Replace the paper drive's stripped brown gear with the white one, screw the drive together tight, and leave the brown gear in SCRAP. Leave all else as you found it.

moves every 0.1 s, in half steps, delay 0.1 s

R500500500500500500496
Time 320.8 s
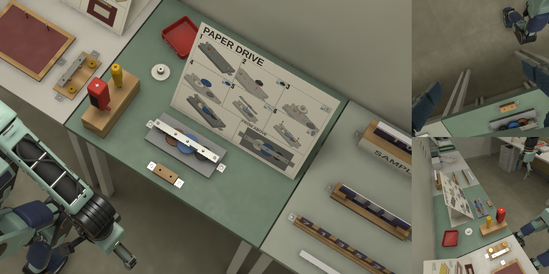C568 R463879327501600500422501563138e400772375

R495498515
R488492538500496500491
R482486566500494500500
R476484585500492500490
R474482595500492500500
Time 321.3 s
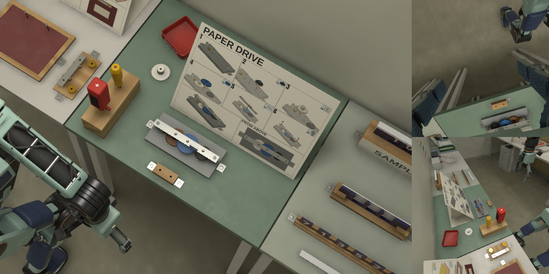C568 R460877337501600500420501560125e393770377

R471482600502492502490
R471482602502492502500
R471482602502492502490
R471480600502492502500
R471480600502490500490
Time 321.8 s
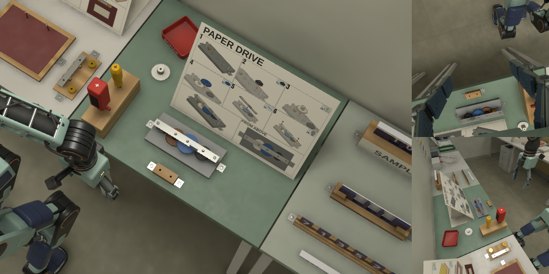C568 R452872365501600499416501554104e375766380

R473482601502490500500
R471482602502492502491
R473482601502492502500
R471482598502492502491
R471482600502492500500
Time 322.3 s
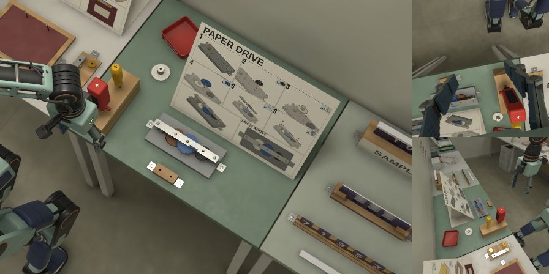C568 R445867393501600499412501547088e364766379

R472482603502490500491
R473482599502490502500
R475484593504492503496
R478488577504494501500
R487492552502496500500
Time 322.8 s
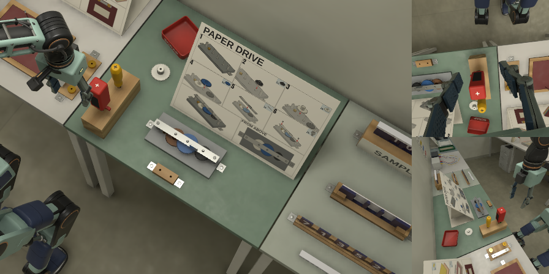C568 R437862419500600499408501539072e363766380

R494494529
R498498512
hold
hold
hold
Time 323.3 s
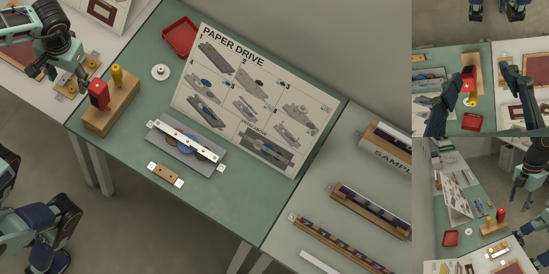C568 R435861425500600500408500538072e364766381

B501498502
B502492507
B504484513
B506476518
B507472522
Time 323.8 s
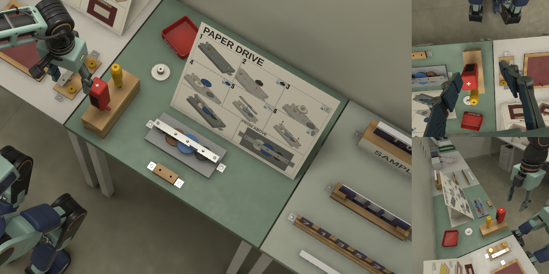C568 R438861425500600500407500536072e367766379

B508469524
B508470524
B508472523
B506477519
B504483514
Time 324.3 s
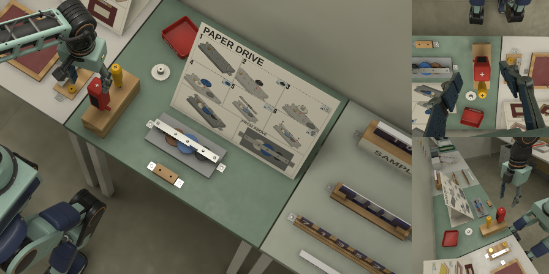C568 R449861425500600500404500527072e382766373

B502491507
hold
hold
hold
hold
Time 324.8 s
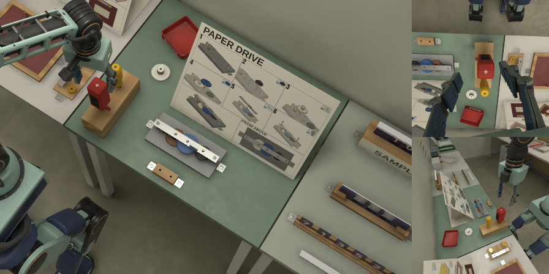C568 R451861425500600500403500526072e387766372

hold
R499518504500502500500
R498538510500504500500
R500550512500504500500
R500554510500504500500
R498562508500504500500
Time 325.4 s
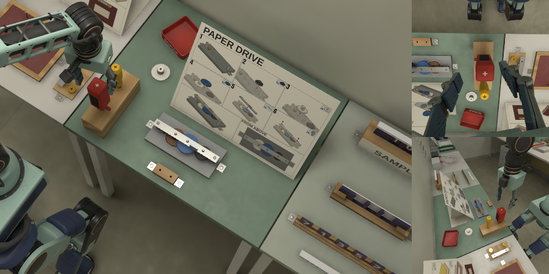C568 R451868427500600500404500528072e390766374

R499570504
R498578500
R498580498
R500578500
R500574500
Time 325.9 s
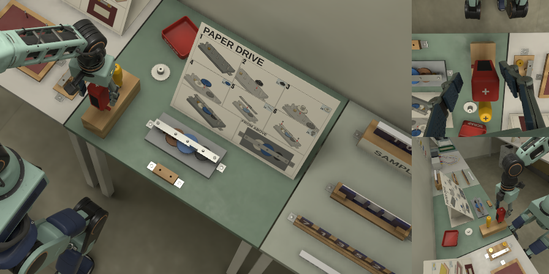C568 R451888428499600499404500529072e399767381

R500560500
R498542500
R498532500
R500528498500500498493
R502516498
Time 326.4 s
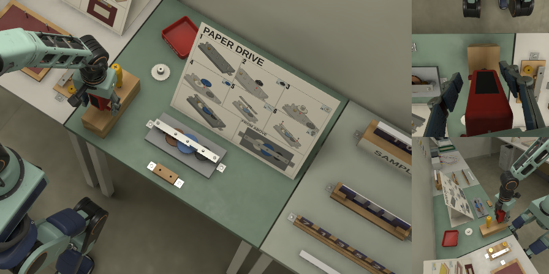C568 R451903428500600500404500529072e408769388

hold
hold
R500498500500500500494
hold
R502498500
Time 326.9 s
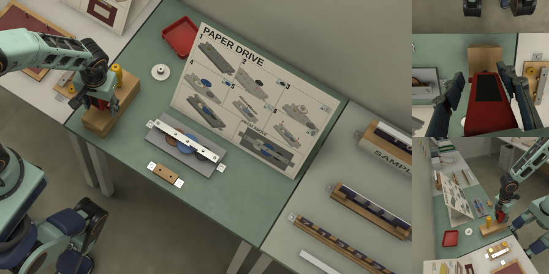C568 R451905427500600500404500529060e409770389

hold
R500498500500500500496
hold
R500500502500500500495
R498500502
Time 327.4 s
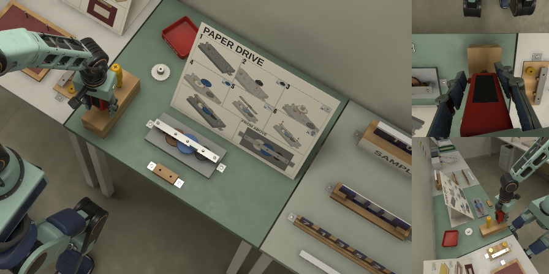C568 R451905428500600500404500529056e408769389

R498500502500500500493
R496500501
hold
hold
hold
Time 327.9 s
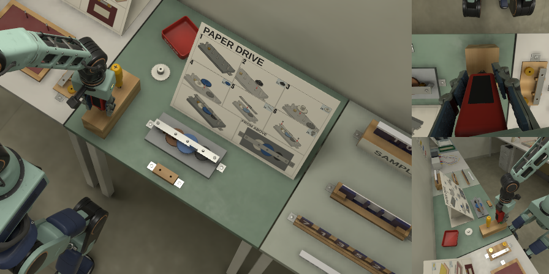C568 R451905428500600500404500529047e408769389

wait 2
R500500500500500500509
R502502500500500500517
R504502501
R504502499500500500516
hold
R500498500
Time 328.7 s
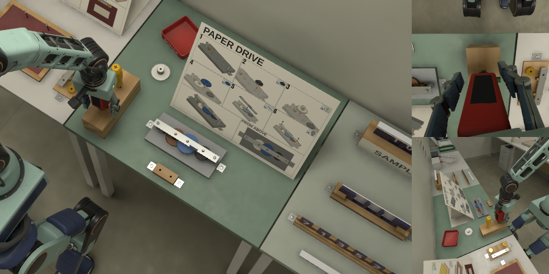C568 R451905428500600500404500529068e409770389

R500486502
R501474506500504500493
R501474513500514500500
R501484515500524500491
R501490515500526500500
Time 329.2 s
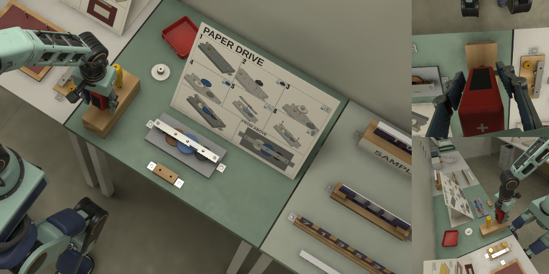C568 R451901430500600500407500536059e406769388

R501494513500520500500
R500496508500510500500
hold
hold
R502500500500500500460
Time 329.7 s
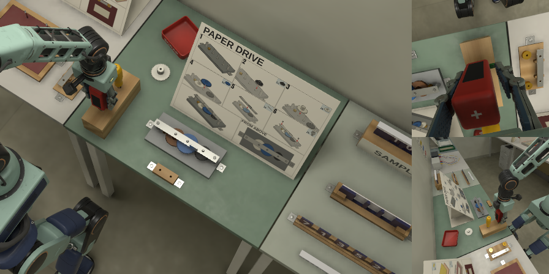C568 R451899432500600500412500547057e406769388

R502502500500500500460
R500502500500500500460
R500500498500500500460
R498500500500500500490
R500500500500500500490
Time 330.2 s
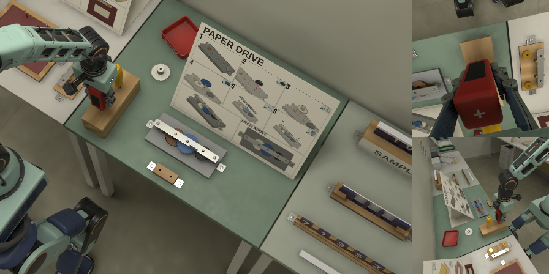C568 R452900432500600500412500547041e406769388

R500500500500500500490
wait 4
R500478500
R500454500
R500436500
R502428500
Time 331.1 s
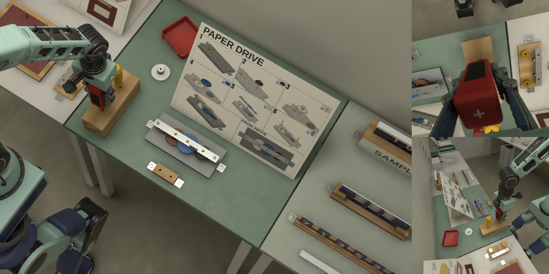C568 R452895432500600500412500547041e403768386

R506426499
R513428499
R534446495500502500500
R555468491500504500500
R572496486
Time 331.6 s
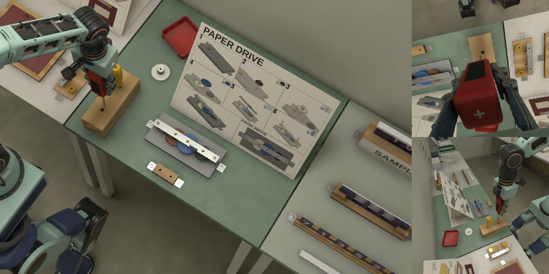C568 R455876431501600500412501548041e397767380

R585516483500504500500
R589528484500504498500
R589528484501504496500
R583526483501504496500
R575526485
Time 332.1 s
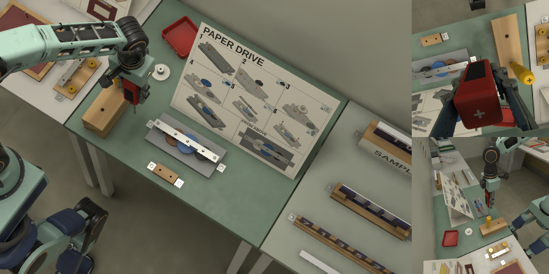C568 R478880427500600500414500551041e411770388

R553522489500502498500
R534514493500502498500
R515506497
hold
hold
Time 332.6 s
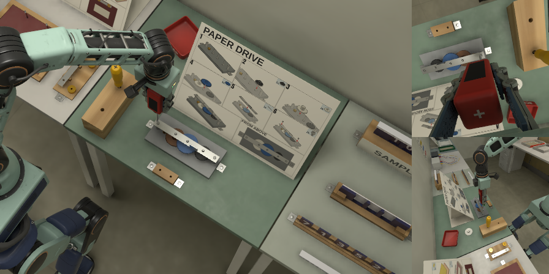C568 R491886424501600501415500553041e421774391

R500496500
hold
hold
R500502502
R499508504
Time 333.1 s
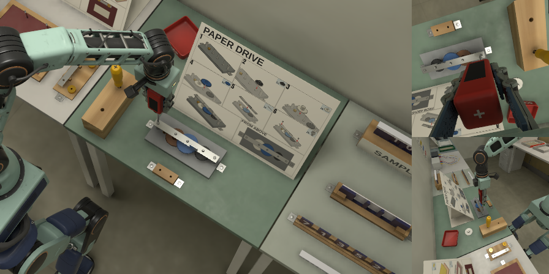C568 R491886424501600501415501553041e421773391

R499510504502500498500
R500510502
R498510500500500500500
R500512500
R500512500
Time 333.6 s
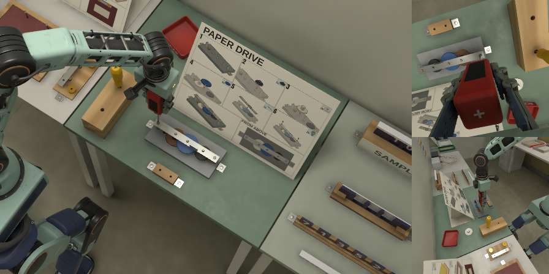C568 R491889425502600501415501553041e421774392

R500512500
hold
hold
hold
hold
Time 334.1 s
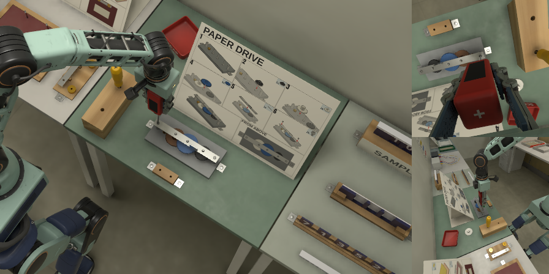C568 R491889425501600501415501553041e422774393

R500512500
hold
R500512500
hold
hold
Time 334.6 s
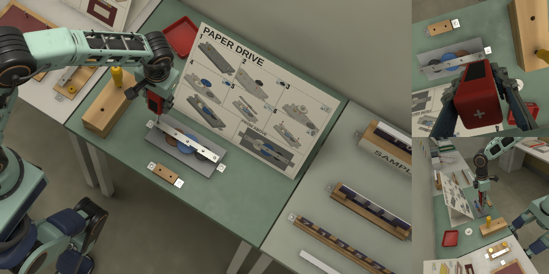C568 R491889425501600501415501553041e422774392

R500512500
R500512500
R500510500
hold
R500512500
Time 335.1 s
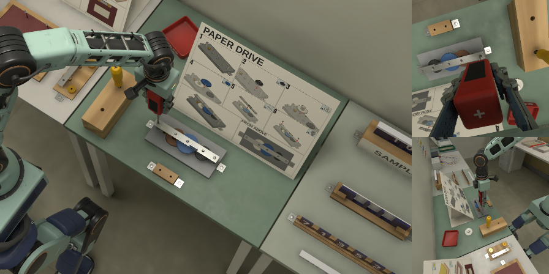C568 R491889425501600501415501553041e422774392

R500512500
hold
R500512500
hold
R500512500
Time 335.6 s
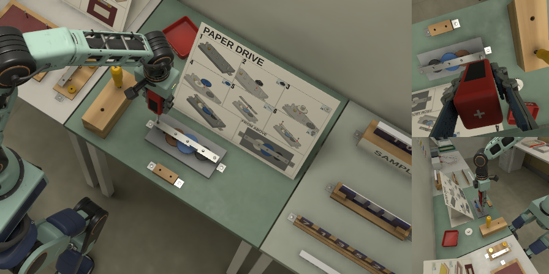C568 R491888425501600501415501553041e422774392

hold
R500512500
R500510500
hold
R500512500
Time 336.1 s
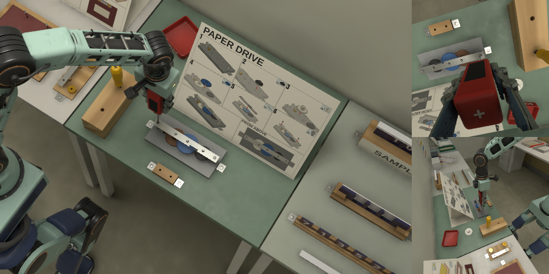C568 R491888425502600501415501553041e422774392

hold
hold
hold
hold
hold
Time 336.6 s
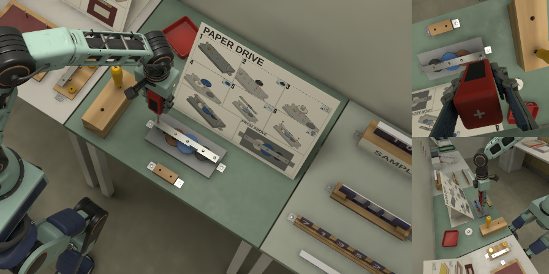C568 R491888425502600501415501553041e422774392

R500510500
hold
R500512500
hold
hold
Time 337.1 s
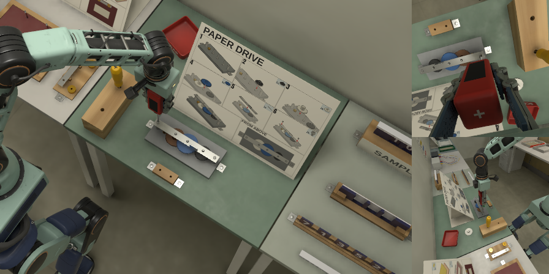C568 R491888425502600501415501553041e422774392

hold
hold
hold
hold
hold
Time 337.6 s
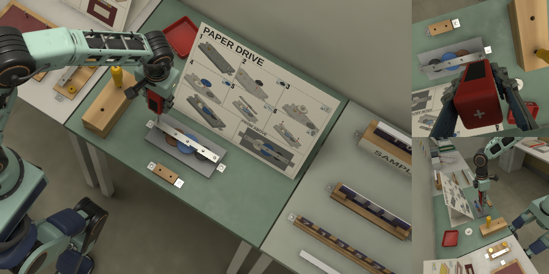C568 R491888425502600501415501553041e422774392

R500504500
R500496502
R500482502
R502464498
R514452491
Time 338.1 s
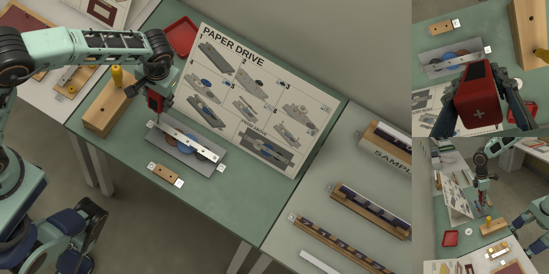C568 R491886425502600501415501553041e421774392

R531450480
R552472468
R568494457
R578508451
R582512450
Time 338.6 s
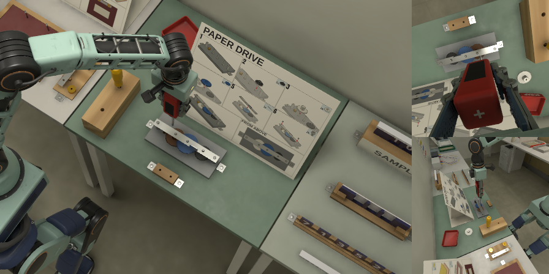C568 R503879417501600501415500553041e424775390

R582514448
R582516448500500498500
R575516452
R566516459
R549516469
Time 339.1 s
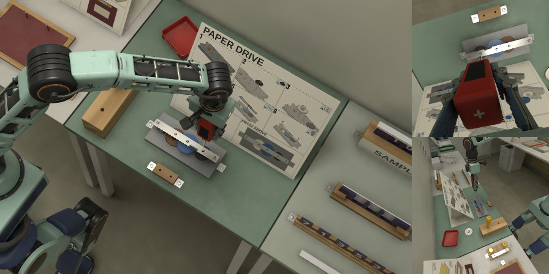C568 R525883403501600501415500553041e441784389

R531514480
R514506491
hold
hold
hold
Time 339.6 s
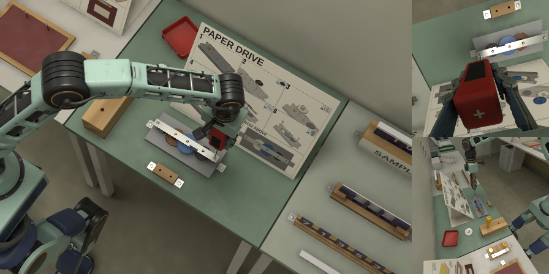C568 R531886399502600501415501553041e448789388

R500500500
R500506500
R498512502
R498514502
R500512502
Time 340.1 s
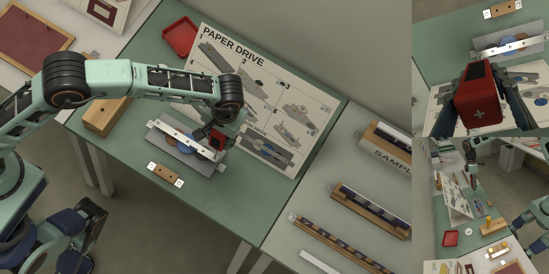C568 R531888400502600501415501553041e448789388

R500512500
R500512500
R500514500
hold
hold
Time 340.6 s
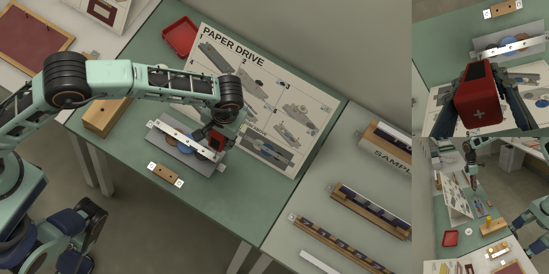C568 R531889400502600501415501553041e449790389

hold
hold
hold
hold
hold
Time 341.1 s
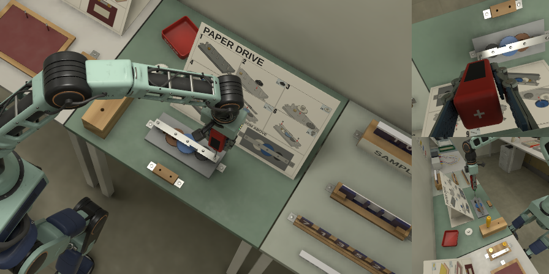C568 R531888400502600501415501553041e449790389

hold
R500514500
hold
hold
R500514500
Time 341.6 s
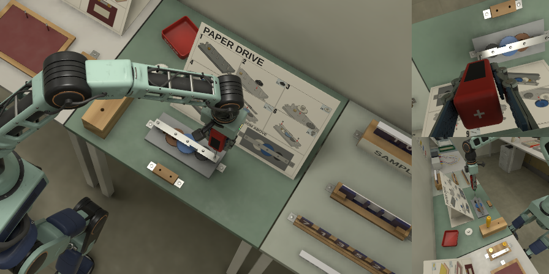C568 R531888400502600501415501553041e448790389

hold
R500514500
hold
R500514500
hold
